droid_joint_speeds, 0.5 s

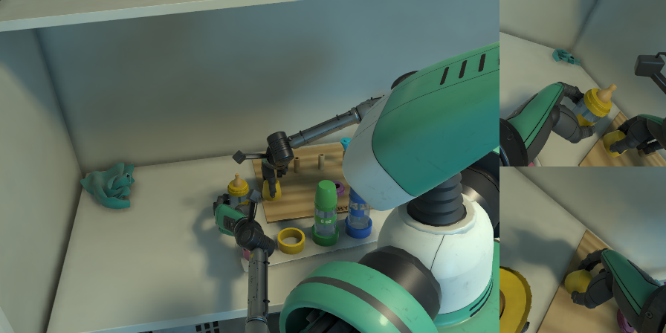R joints 101 48 -115 93 52 -71 101, 586 -291 41, 1 -1 -100, 73 -68 1, 44, tips 15 16 124, 24 73 125, 6 75 125, -10 40 66, -22 39 60. L joints 35 3 -52 81 -23 -33 127, 589 -162 68, 40 -86 -33, -91 -42 0, 44, tips 16 -15 124, 25 -72 125, 7 -75 125, -10 -43 56, -22 -42 51. Torso joints 254. Base. Camera -126 545 883, 56 -60 -57, -76 -65 -6

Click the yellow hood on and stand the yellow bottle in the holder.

[0.23, 0.15, 0.07, 0.29, 0.11, -0.15, -0.18, 0.76, 0.002, 0.031, -0.007, -0.001, -0.018, -0.002, -0.002, -0.020, -0.005, 0.000, 0.000, -0.009, 0.003, -0.001, -0.009, -0.01, 0.00, 0.00, -0.01, -0.01, 0.01, 0.01, 0.70, 0.000, 0.000, 0.000, 0.000, 0.000, 0.000, 0.000, 0.000, 0.000, 0.000, 0.000, 0.000, 0.000, 0.000, 0.000, 0.003, 0.000, 0.000, 0.000]
